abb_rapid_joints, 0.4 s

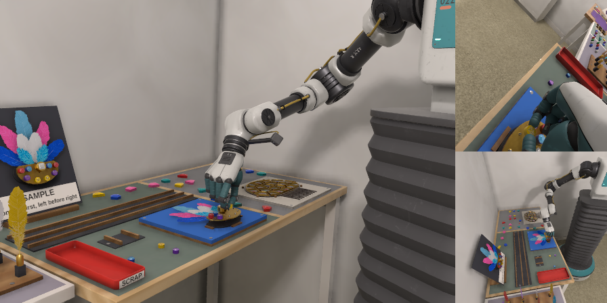R joints -27 56 111 67 -42 -30, 323 -373 57, 0 1 -100, 79 61 1, 3, tips 17 33 107, 18 58 108, 7 44 67, -10 42 60, -21 40 55. Torso joints 452. Base. Camera 843 558 391, -48 -86 -18, -88 48 4
MoveAbsJ [-26.7,55.7,110.8,67.5,-41.9,-29.7], vmax, fine, tool0;
g_MoveTo 2.9;
Set_thumb [17.3,33.3,106.8];
Set_index [18.3,58.2,107.9];
Set_middle [6.8,44.1,67.4];
Set_ring [-9.7,41.5,60.5];
Set_little [-21.2,40.4,54.9];
Set_torso [452.2];
Set_base [0.0,0.0,0.0];

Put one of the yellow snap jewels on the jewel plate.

MoveAbsJ [-26.5,55.0,110.7,66.5,-42.3,-29.7], vmax, fine, tool0;
g_MoveTo 0.4;
Set_thumb [17.5,35.9,105.9];
Set_index [18.4,55.4,106.4];
Set_middle [6.8,43.5,66.9];
Set_ring [-9.8,41.5,60.1];
Set_little [-21.2,40.4,54.5];
